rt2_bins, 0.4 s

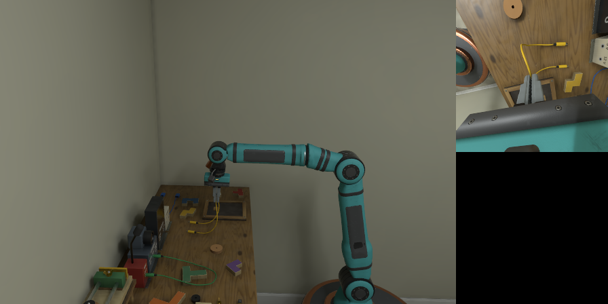R 728 -62 1041, 3 0 -100, 100 -4 3, 3. Camera 694 1312 1731, -1 -95 -32, -100 1 2

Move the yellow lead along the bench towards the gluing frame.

0 90 129 85 127 132 128 255
